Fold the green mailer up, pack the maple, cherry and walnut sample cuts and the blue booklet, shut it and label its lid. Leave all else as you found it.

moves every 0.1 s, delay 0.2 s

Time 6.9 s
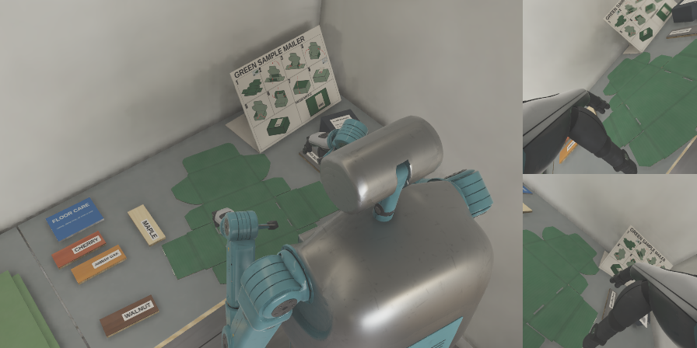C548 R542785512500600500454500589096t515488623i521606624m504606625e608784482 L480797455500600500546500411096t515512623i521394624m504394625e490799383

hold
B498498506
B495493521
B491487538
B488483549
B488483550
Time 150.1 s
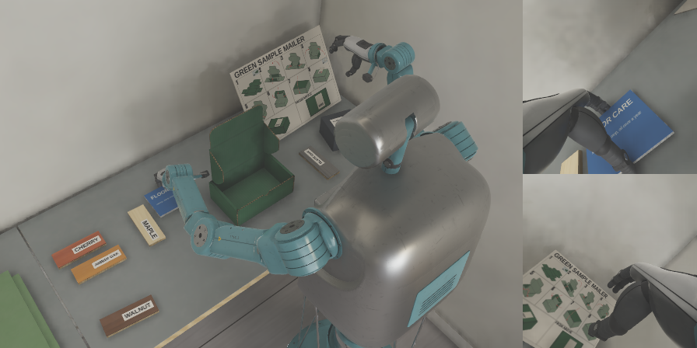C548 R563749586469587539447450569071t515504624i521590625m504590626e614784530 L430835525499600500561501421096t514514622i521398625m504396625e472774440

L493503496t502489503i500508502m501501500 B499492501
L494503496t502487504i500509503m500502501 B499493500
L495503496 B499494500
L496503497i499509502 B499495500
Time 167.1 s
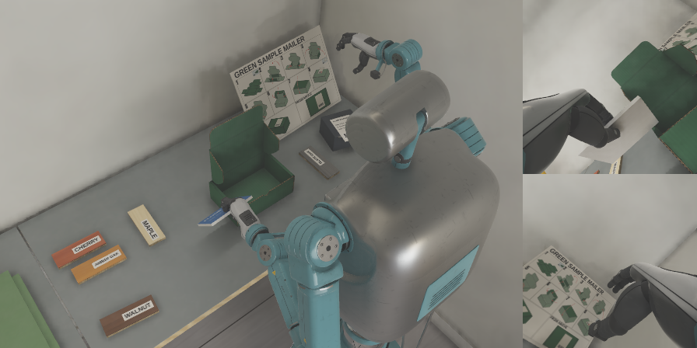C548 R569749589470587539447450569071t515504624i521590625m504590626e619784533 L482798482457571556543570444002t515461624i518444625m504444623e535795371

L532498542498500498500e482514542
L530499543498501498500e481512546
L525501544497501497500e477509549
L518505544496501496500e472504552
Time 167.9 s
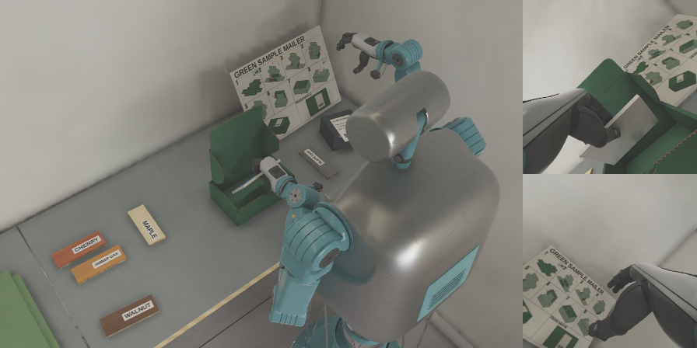C548 R569749589470587539447450569071t515504624i521590625m504590626e619784533 L501800517464581546549558435002t516461624i518444625m505444623e518804410

hold
hold
hold
hold
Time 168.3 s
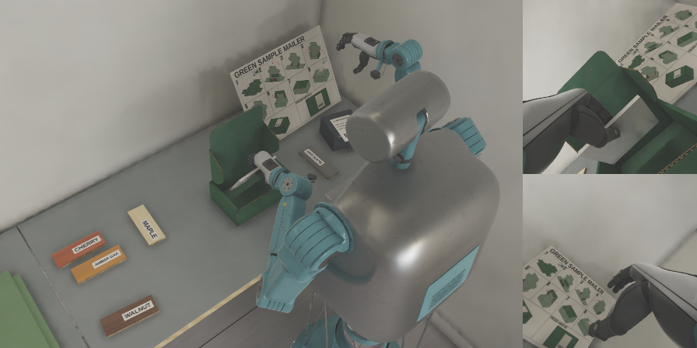C548 R569749589470587539447450569071t515504624i521590625m504590626e619784533 L499802521468585542552553433002t515461624i518444625m505444623e511802418

L500500499
Li501517492
hold
hold
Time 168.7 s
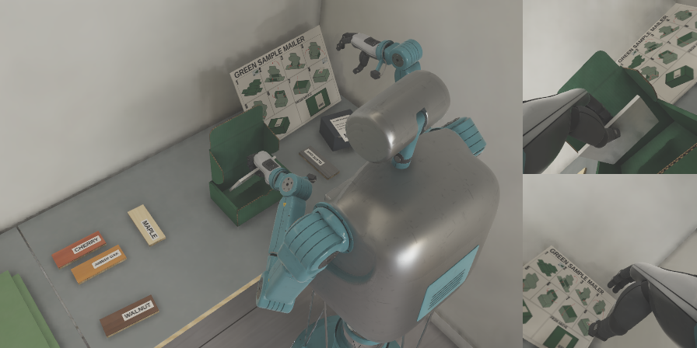C548 R569749589470587539447450569071t515504624i521590625m504590626e619784533 L498802521468585542552553433002t515461624i518444625m505444623e511802418

L493511509499500500500t503484493i502514494m500503499e487496506
L487521517498499499500t502488496i503512496m500501500e476492512
L484525518498498498500t502491497i502510497e476490513
L488523515498499498500t501492497i500508497m500501499e486493510
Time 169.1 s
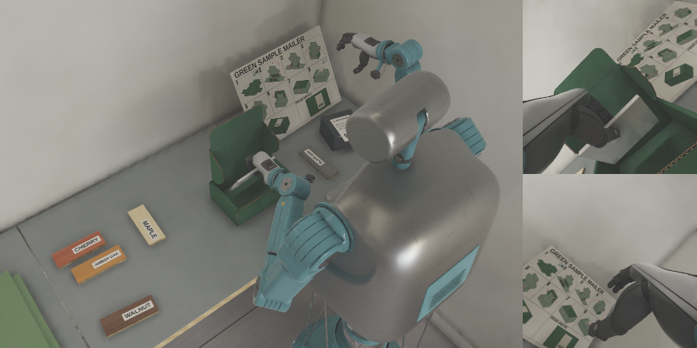C548 R569749589469587539447450569071t515504624i521590625m504590626e619784533 L497805523468585541552552432003t515461623i519444625m505443624e509802419

L491521511t501493497i499507497
L494519508498500498500t501494498i500506497m499501499
L498515502495500495500i500506498
L503511496491500493500t502494499i500505498m500501500
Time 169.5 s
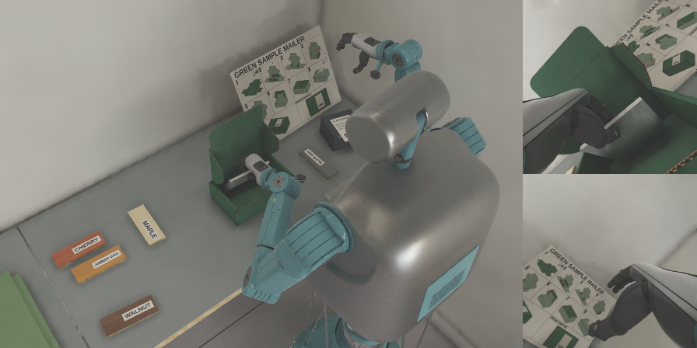C548 R569749589470587539447450569071t515504624i521590625m504590626e619784533 L492815529469587538554549432004t515462623i521444625m505442624e502799423

L506509493490500492500t501494499
L505509493490500492500m500500501
L505509494490500492500
L504508495491500493500i500503499
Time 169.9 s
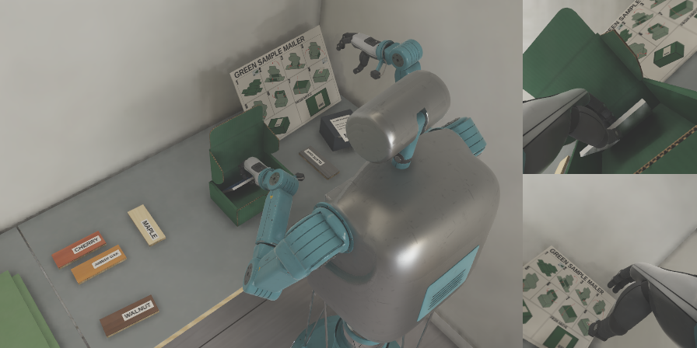C548 R569749589469587539447450569071t515504624i521590625m504590626e619784533 L493820527478594527558535427006t515464625i521445624m504443624e503799425

L503506497494500495500m500501499
hold
hold
hold
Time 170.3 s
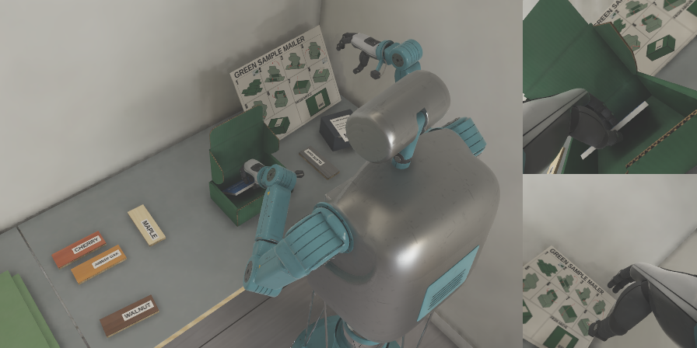C548 R569749589470587539447450569071t515504624i521590625m504590626e619784533 L495822525485597519561524424012t515468626i522443625m504440625e503798427

Lt500494499i500502500m500502500
Lt500501500i500501500m500500501
L500503500i500499500m500499500
Lt500500499i500498500m500498500
Lt500500499i500497500m500497500
Lt500501500i500497500m500496500
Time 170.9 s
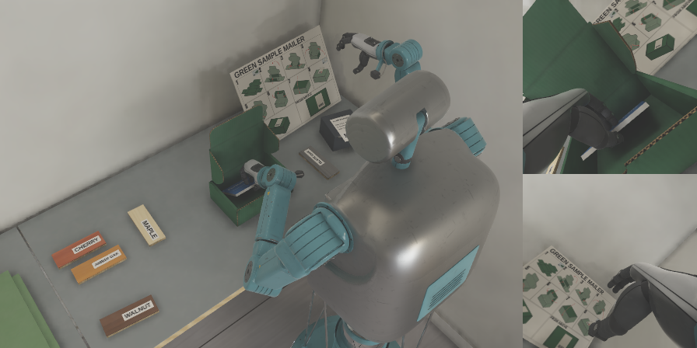C548 R569749589470587539447450569071t515504624i521590625m504590626e619784533 L495822525486597518561523424015t515471626i522443625m504440625e503798427

Lt500507499i500490500m500491500
Lt500513499i500485500m500487500
Lt500518498i500483500m500485500
Lt500518497i500487500m500487500
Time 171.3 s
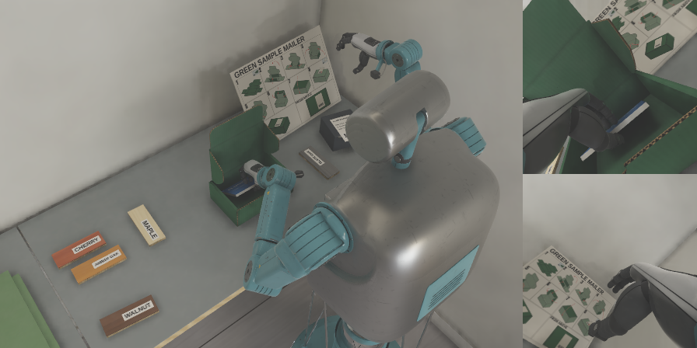C548 R569749589470587539447450569071t515504624i521590625m504590626e619784533 L495823525486597518561523424023t515474625i522437625m504434625e503798427

Lt500513498m500494500
Lt500506499
L500500500499500499500t500496501i499499500
L501501499498500498500t500493502
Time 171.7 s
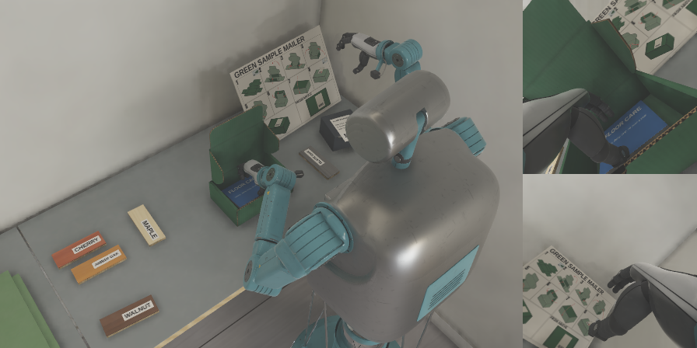C548 R569749589470587539447450569071t515504624i521590625m504590626e619784533 L495823525486597518561523424060t515494623i522419625m504418625e503798427

L501503499496500497500e495497504
L501504498495500496500
L501503498494500496500t500498500e491495507
L503503497493500495500e490494508
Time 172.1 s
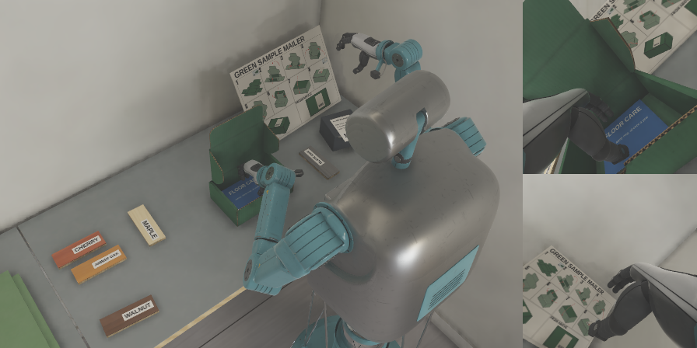C548 R569749589470587539447450569071t515504624i521590625m504590626e619784533 L495823525488598515561519423057t515490624i521419625m504418625e502797428

L503503496493500494500
L503502496493500494500
L503501496493500494500
L503500497493500495500
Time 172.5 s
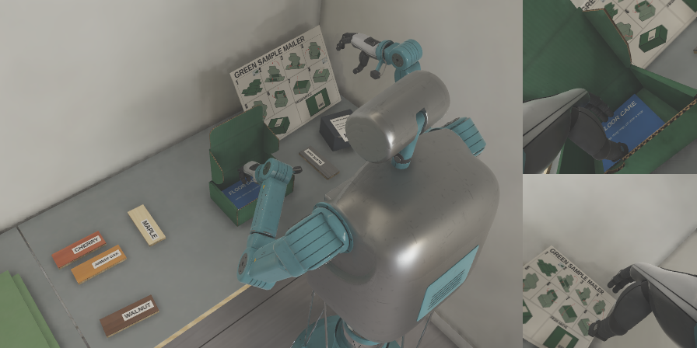C548 R569749589470587539447450569071t515504624i521590625m504590626e619784533 L497825523495600505562507422055t515488624i521419625m504418625e499796431

L502497498495500496500
L500493500
L499488501500500500500e493495504
L499483501501500501500e486491504
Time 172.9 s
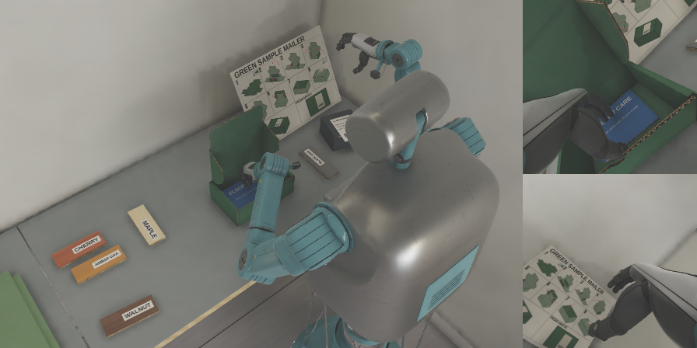C548 R569749589470587539447450569071t515504624i521590625m504590626e619784533 L498825521503600496562495422054t515488624i521419625m504418625e499794434

L500480500502500502500e486491503
L500478499503500502500e491494502
L501482499503500502500
L500490500
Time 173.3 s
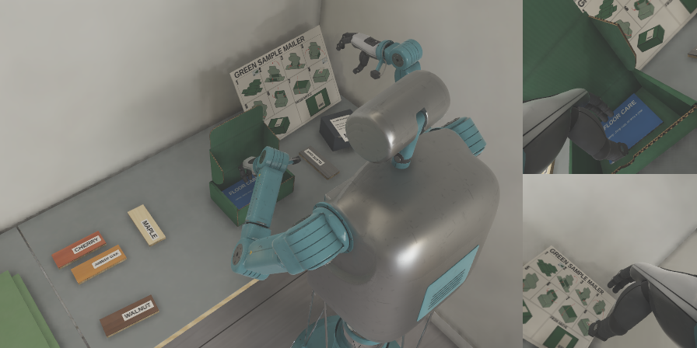C548 R569749589470587539447450569071t515504624i521590625m504590626e619784533 L498818522502600497562497422055t515488624i521419625m504418625e495791436

hold
L500500500
hold
L502497490501500501500t500505500i500495500m501495500
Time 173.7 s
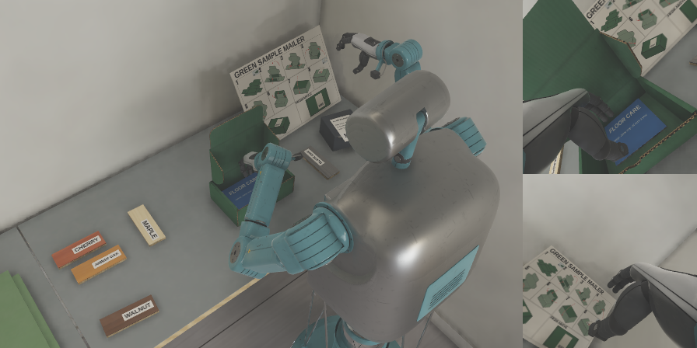C548 R569749589470587539447450569071t515504624i521590625m504590626e619784533 L498813522500600500562500422055t515488624i521419625m504418625e494791436

L506490472503501503500
L503488458503501503500m500496500
L493493453t500502500
L481498455
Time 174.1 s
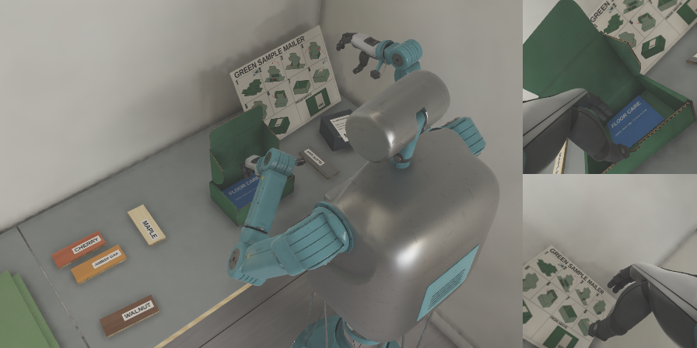C548 R569749589469587539447450569071t515504624i521590625m504590626e619784533 L499811514497600503562504421063t515492624i521414625m504414625e493792432

L472499459e479495456
L467499462499500499500e477490456
L465499463e479486454
L466500461499501499500
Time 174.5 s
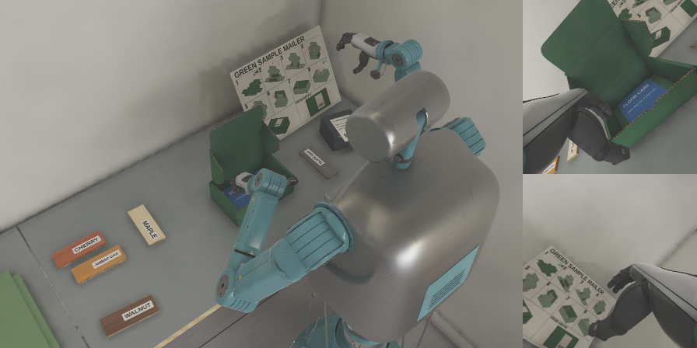C548 R569749589469587539447450569071t515504624i521590625m504590626e619784533 L490809496497600504561505421065t515493624i521414625m504413625e487793414

L468501459498503499500
L471502458498504500500
L473502457499504500500
L474502456499505499500
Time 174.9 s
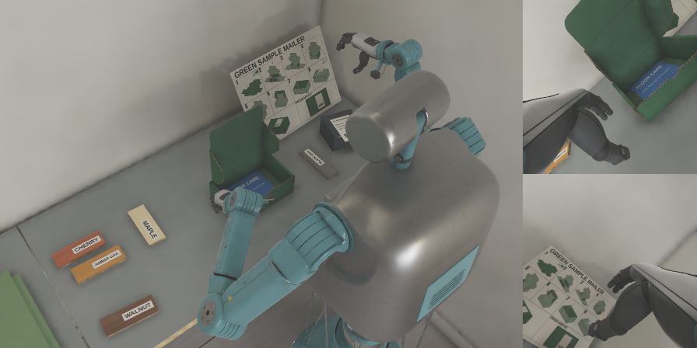C548 R569749589469587539447450569071t515504624i521590625m504590626e619784533 L476809480498600502559503419065t515493624i521414625m504413625e479786393

L473502455499505499500
L475502458499504499500e488433454
L480501465499504499500e494442466
L483501470499504499500e508469473
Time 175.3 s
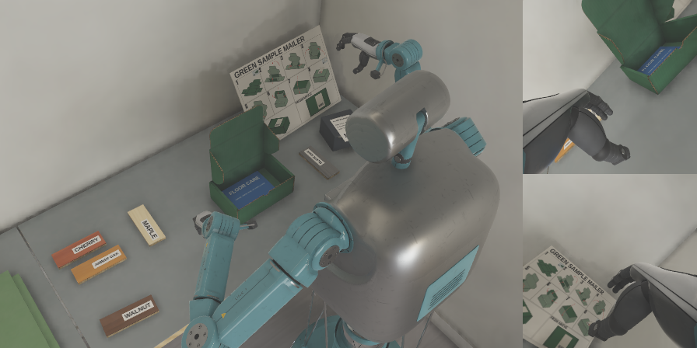C548 R569749589469587539447450569071t515504624i521590625m504590626e619784533 L465810461499600501553501416065t515493624i521414625m504413625e474767369

L487501477499503500500e514492481
L493501488
hold
hold
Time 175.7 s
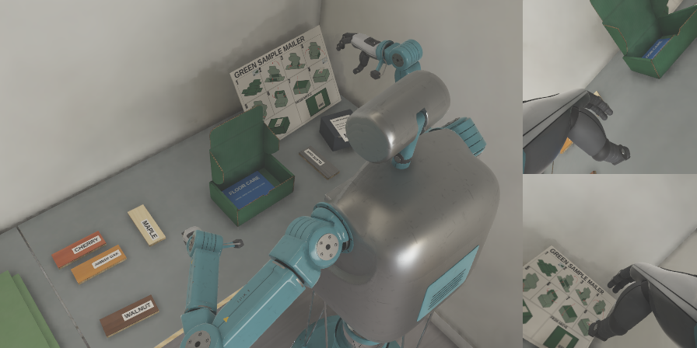C548 R569749589469587539447450569071t515504624i521590625m504590626e619784533 L459810450500600500549500413065t515493624i521414625m504413625e475752357

hold
B500504500
B502514500
L499501499 B504528500
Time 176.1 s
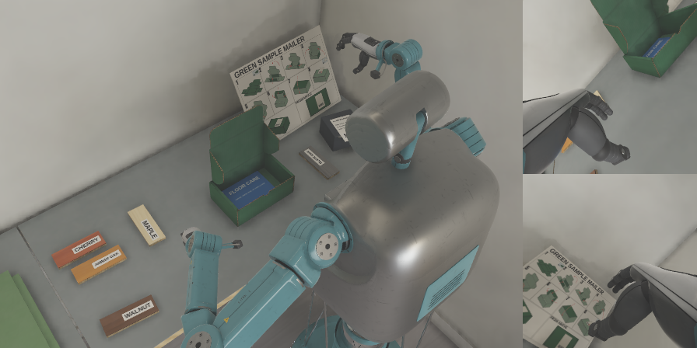C548 R569749589469587539447450569071t515504624i521590625m504590626e619784533 L458810450500600500549500413065t515493624i521414625m504413625e475752356

B505541500
B506551500
B507557499
B507560499
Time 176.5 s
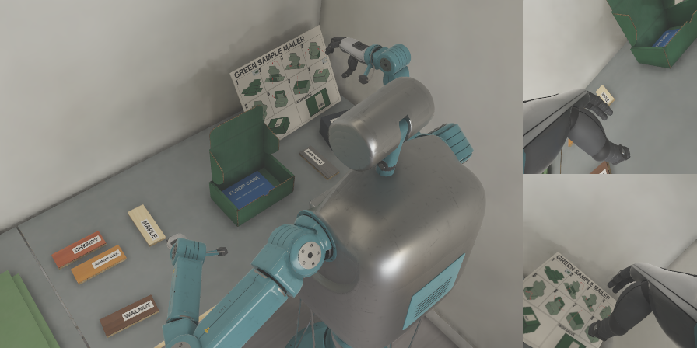C548 R557749582469587539447450569071t515504624i521590625m504590626e610784528 L447810443500600500549500413065t515493624i521414625m504413625e466752351

B507560500
B507557500
B506550499
B505540499
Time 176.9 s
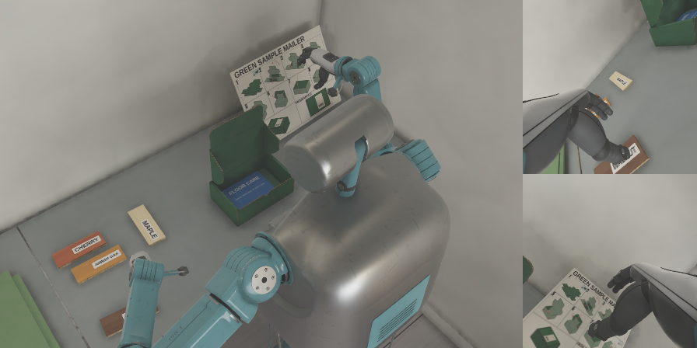C548 R535749568470587539447450569071t515504624i521590625m504590626e588784514 L424811429500600500549500413065t515493624i521414625m504413625e444752338

B503527500
B501514500
hold
hold
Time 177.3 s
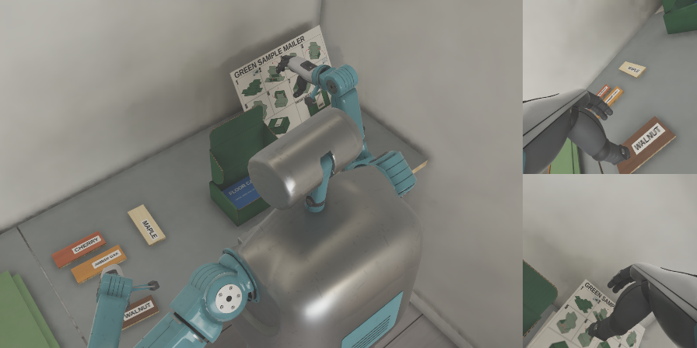C548 R521749560470587539447450569071t515504624i521590625m504590626e572784505 L410811421500600500549500413065t515493624i521414625m504413625e428752329

hold
hold
hold
hold
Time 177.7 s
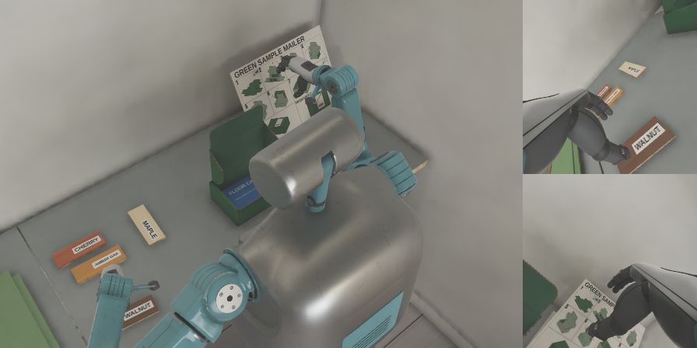C548 R522749560470587539447450569071t515504624i521590625m504590626e572784504 L411810422500600500549500413065t515493624i521414625m504413625e427752328

hold
R500501500 L500501500
R499507500e509504503 L500507500e506517500
R499515501e516511507 L500515500e511535500
R500523501e518517508 L500522500e513544501
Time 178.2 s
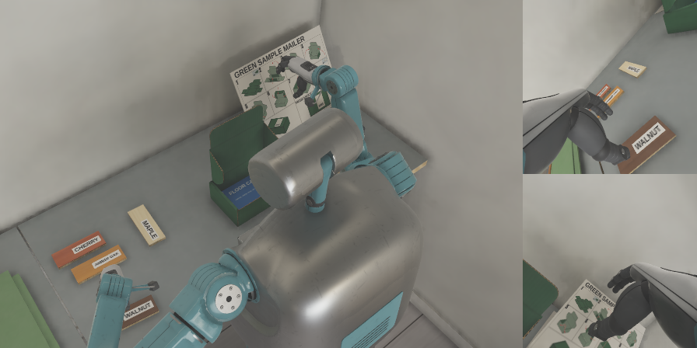C548 R521749560470587539447450569071t515504624i521590625m504590626e572784504 L410811421500600500549500413065t515493624i521414625m504413625e427752328

R500524501e517519507 L500524501e512542502
R500522500e517517507 L500522500e510539502
R501516499e515512509 L500516500e509533502
Re514503507 Le508522502
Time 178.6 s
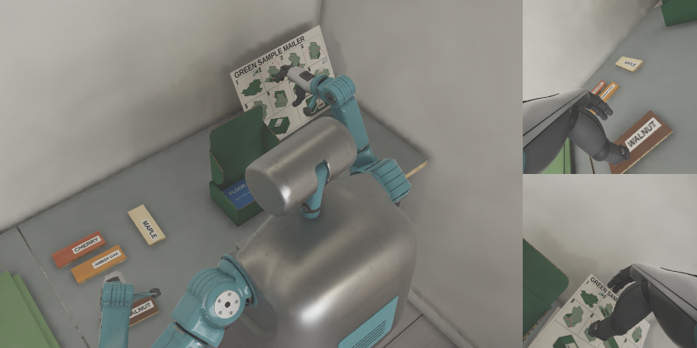C548 R521759560470587539447451569071t515504624i521590625m504590626e579790507 L410820422500600500549500413065t515493624i521414625m504413625e432768328

hold
hold
R500501500
hold
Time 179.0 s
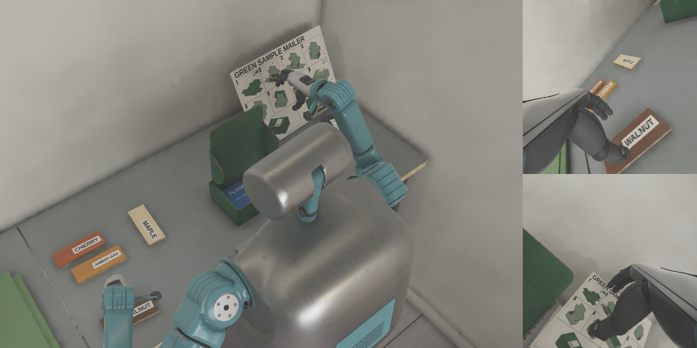C548 R521761560470587539447450569071t515504624i521590625m504590626e584793510 L410823422500600500549500413065t515493624i521414625m504413625e435777329

L500502500
L502515496500499500500
L504530493500498500500
L504532494
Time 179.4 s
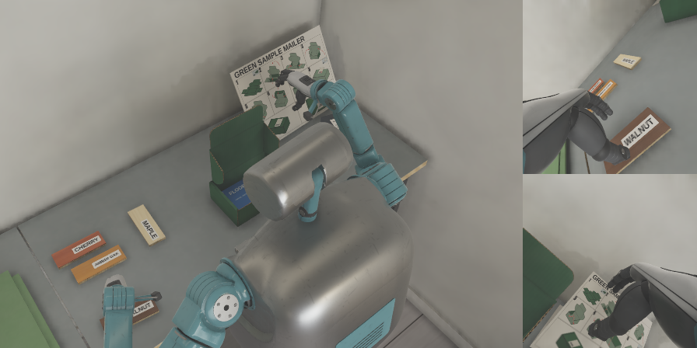C548 R521762560470587539447450569071t515504624i521590625m504590626e584793509 L410824421500600500549500413065t515493624i521414625m504413625e435777329

L502526497
R500500500 L501515499
hold
hold
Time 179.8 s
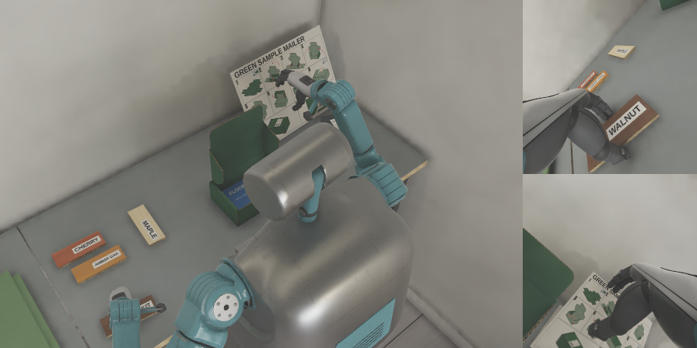C548 R521761560470587539447450569071t515504624i521590625m504590626e584793509 L411835420500600500550500414065t515493624i521414625m504414625e441782328

Lt500498500i500503500m500502500
Lt500492500i500509500m500508500
Lt500488500i500511500m500512500
Lt501495500i500502500m500501500
Lt501486499i500506500m500502500
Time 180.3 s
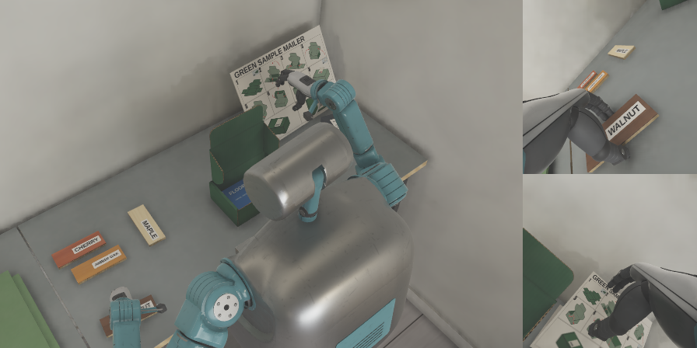C548 R522761560470587539447450569071t515504624i521590625m504590626e584793509 L412835420500600500550500414058t514492624i521420625m504417625e441782328

Lt502477497i500512498m501503499
Lt502475496i500515498m501506499
Lt502475496i500517497m500508499
Li500518497
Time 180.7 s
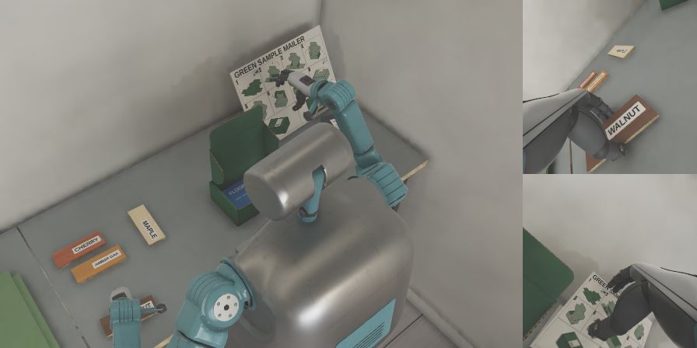C548 R522761560470587539447450569071t515504624i521590625m504590626e584793509 L412835419500600500550500414050t515487624i521422625m504421625e441782328

hold
Li499517497m500508498
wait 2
L502493505501499500500
L505483514502499501500
L510476528504498503500
L515477538505497503500
L520479543505496503500
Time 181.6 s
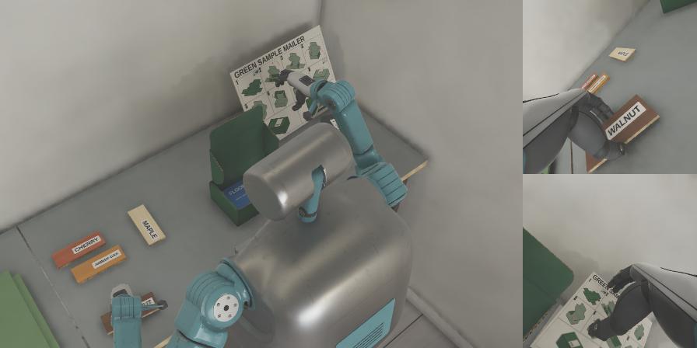C548 R521761560470587539447450569071t515504624i521590625m504590626e584793509 L413832422499600501551501414049t514487624i521423625m504422625e440783329

L524481543505496503500
L528483541504496502500
L531484540503497502500
L532485540503497502500
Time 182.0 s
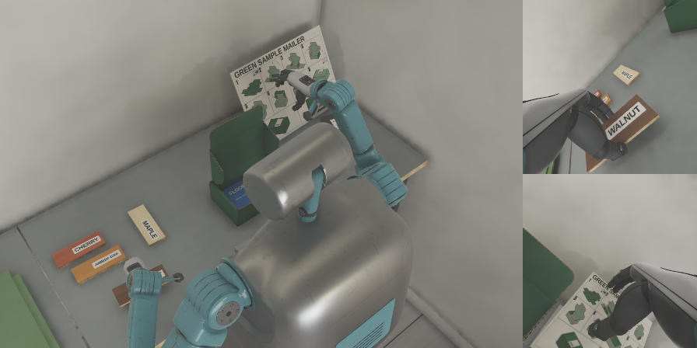C548 R521761560470587539447450569071t515504624i521590625m504590626e584793509 L421823439495600508555510417049t514487624i521423625m504422625e438796344

L532485539503497502500
L533486538503498501500
L535488537502498501500
L538490534501498501500
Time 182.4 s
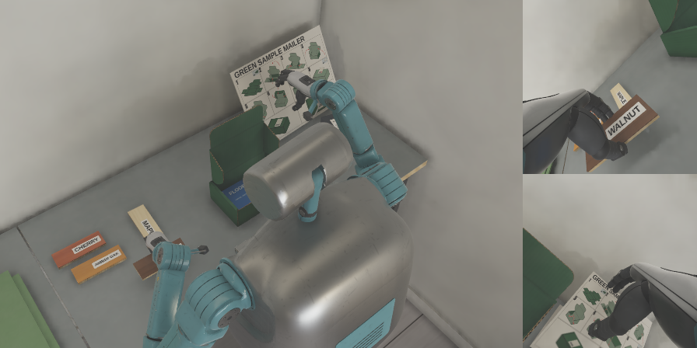C548 R521761560470587539447450569071t515504624i521590625m504590626e584793509 L434817456491599512559515421049t514487624i521423625m504422625e442808367

L541492531501499501500
L543493529
L544494529501500500500
L545494529e525498539
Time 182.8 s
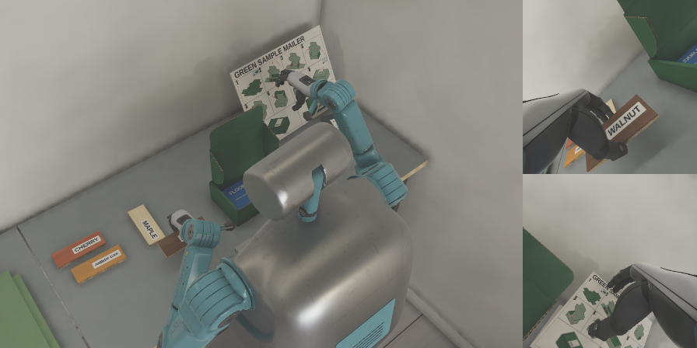C548 R521761560470587539447450569071t515504624i521590625m504590626e584793509 L450813470489598514561517423049t514487624i521423625m504422625e451813389

L545495528501500500500
L544496529e520492536
L543496530e509485540
L542498532e502479542
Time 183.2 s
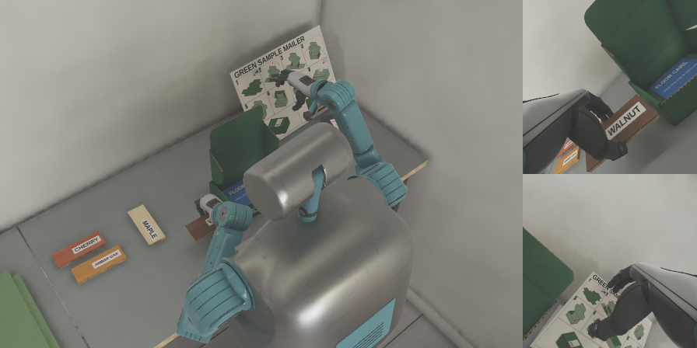C548 R521762560470587539447450569071t515504624i521590625m504590626e584793509 L469810482489598515561519423049t514487624i521423625m504422625e463812405

L541500533e502476542
L539500534e504473542
L535501536499501499500e506469541
L527502542497501497500e507465539
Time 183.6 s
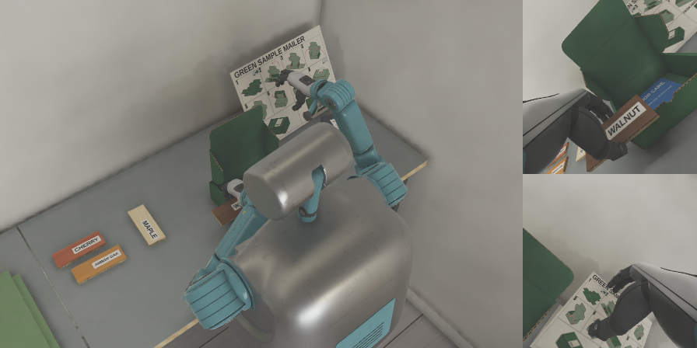C548 R521761560470587539447450569071t515504624i521590625m504590626e584793509 L487809496488598515561519423049t514487624i521423625m504422625e466804422

L517503546495500495500e506461537
L502506547493500493500e499460532
L489511544492501492500e494462526
L484520534494501492500e491472517
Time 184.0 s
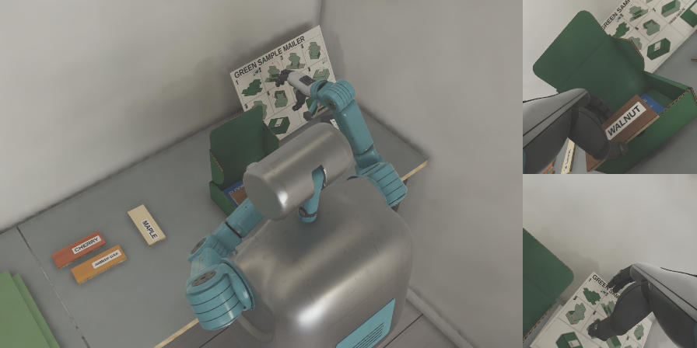C548 R521761560470587539447450569071t515504624i521590625m504590626e584793509 L499810512490599510562514423049t514487624i521423625m504422625e469790439

L486529522496500494500e493483509
L491536511e496493503
L496537505e498498501
L498532501e498500500
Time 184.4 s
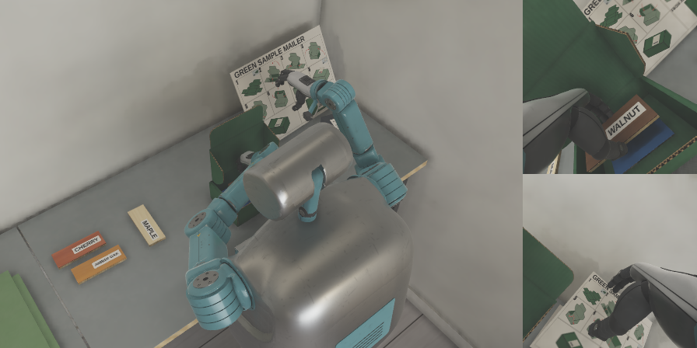C548 R521762560470587539447450569071t515504624i521590625m504590626e584793509 L494818526498600500562501422049t514487624i521423625m504422625e467777447

L499524501e499499501
L499513500
L500504500500500499500
hold
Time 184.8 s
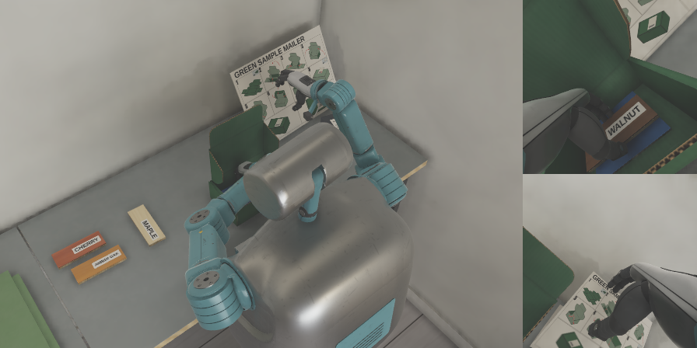C548 R521762560470587539447450569071t515504624i521590625m504590626e584793509 L493832528499600500562501422049t514487624i521423625m504422625e467776448

hold
hold
hold
L501501500
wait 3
Lt501487499i500508499m500504500
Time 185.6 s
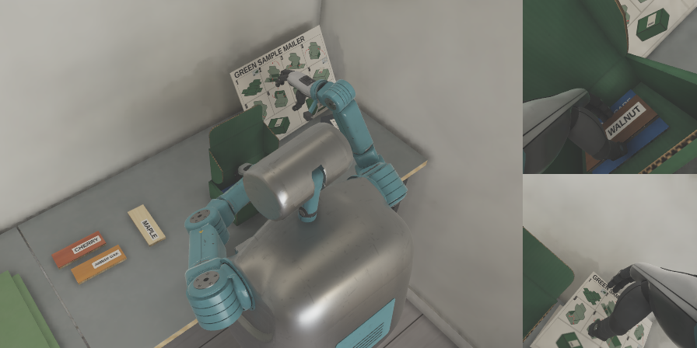C548 R521761560470587539447450569071t515504624i521590625m504590626e584793509 L493833528500600500562500422050t514487624i521423625m504422625e467777448

Lt499500500i500501500m500501500
Lt500501500i500499500m500499500
Lt500501500i500498500m500498500
Lt500501500i500498500m500497500
Lt500502500i500497500m500497500
Lt501507500i500491500m500491500
Lt501508500i500489500m500490500
Lt502507500i500491500m501490500
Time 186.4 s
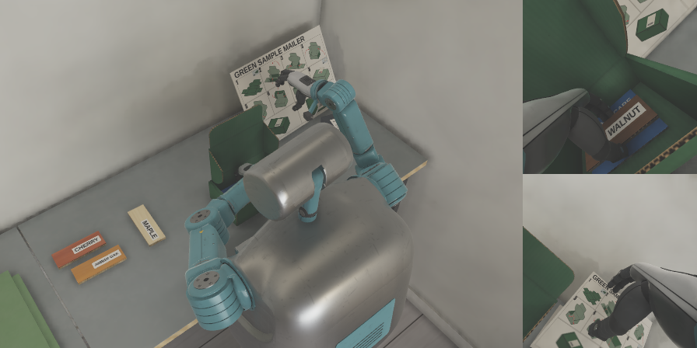C548 R521761560470587539447450569071t515504624i521590625m504590626e584793509 L494833528500600500562500422056t514490624i521419625m504419625e467777448

Lt501501500i500497500m501492500
Lt500498500i500502500
hold
Lm500498501
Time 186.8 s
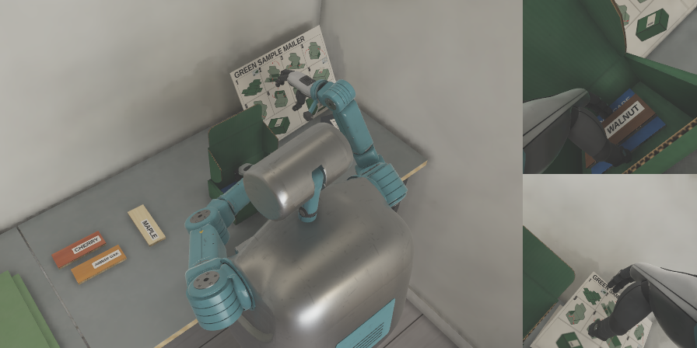C548 R521761560470587539447450569071t515504624i521590625m504590626e584793509 L494833528500600501562500422072t515496625i521409625m505410625e467777448

Lm500499501
L500493500m499500501
L500481500e493487505
L502467499m500503500e488479508
L503457497m500504500e487473509
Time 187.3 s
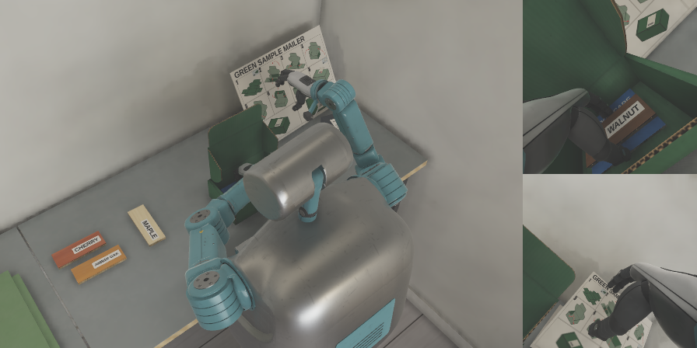C548 R521762560470587539447450569071t515504624i521590625m504590626e584793509 L493832528500600500562500422070t515495625i521412625m504408626e467776448

L508458488502500502500e486476507
L515467476505500505500e487486502
L515479463507500506500e485499497
L507488455507500506500e481505492
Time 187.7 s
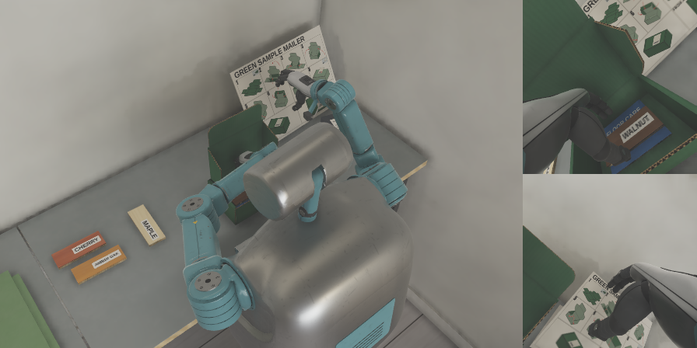C548 R521761560470587539447450569071t515504624i521590625m504590626e584793509 L495816526499600502562502422068t515495625i521412625m504412626e461767451

L495495452506500506500e476508489
L484498453504500505500e471507486
L473500458502500503500e465506482
L465500463e461503477
